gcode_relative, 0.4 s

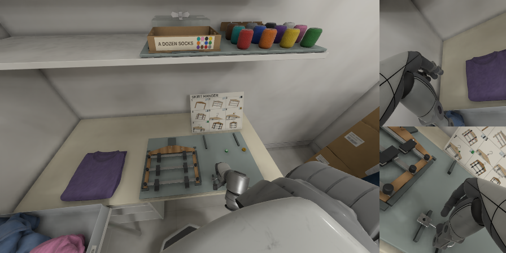R 308 -325 816, 0 0 -100, 93 -38 0, 6, tips 17 35 122, 19 67 124, 6 47 80, -11 44 71. L 496 450 1171, 0 0 -100, -100 0 0, 104, tips 9 10 133, 25 -112 135, 6 -113 135, -11 -113 131. Base. Head -29 46. Camera 123 -38 1536, 61 -33 -72, -48 -88 0

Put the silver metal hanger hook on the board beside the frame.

T1 G91 G1 X-0.5 Y2.1 Z-25.1 A0.0 B0.0 C-1.0 S7.5
